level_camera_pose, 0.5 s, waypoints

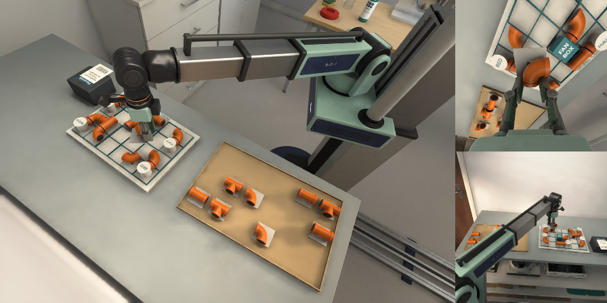R -186 576 443, 0 100 0, -3 0 100, 30. Base. Camera 711, 8 83 55, 100 -10 0
R453644361500600500497500600030 B500500500

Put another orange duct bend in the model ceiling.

R428652373500600500554500584018
